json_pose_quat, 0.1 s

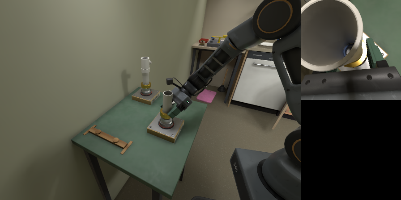R 443 -224 111, 62 47 -62, 60 -80 -1, 59. Camera 404 303 513, 18 -81 -55, -98 -21 -1
{"arm": {"position": [0.443, -0.224, 0.111], "rotation": [0.140, -0.856, -0.282, -0.410], "gripper": 0.059}}

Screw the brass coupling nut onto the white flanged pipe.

{"arm": {"position": [0.443, -0.222, 0.111], "rotation": [0.055, -0.896, -0.111, -0.426], "gripper": 0.056}}
